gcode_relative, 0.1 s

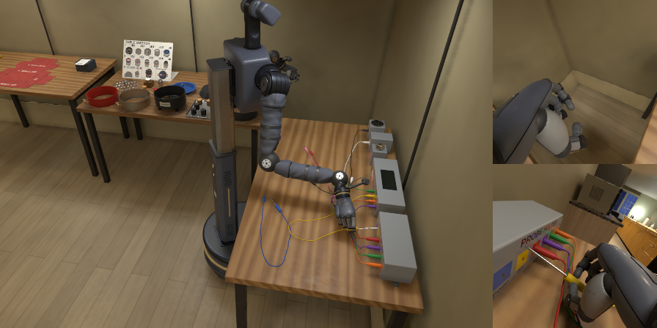R 229 -715 884, 9 -47 -88, -47 -80 38, 3, tips 19 33 107, 18 57 108, 6 45 62, -11 44 56, -22 42 50. L 441 350 1024, 14 -31 -94, -91 -42 0, 12, tips 17 -27 107, 17 -66 108, 6 -44 74, -10 -40 66, -21 -39 60. Base. Camera -518 -1590 2032, 25 76 -60, 95 -32 -1

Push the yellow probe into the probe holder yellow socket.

T1 G91 G1 X-5.3 Y2.8 Z-0.1 A0.0 B0.0 C0.0 S0.0
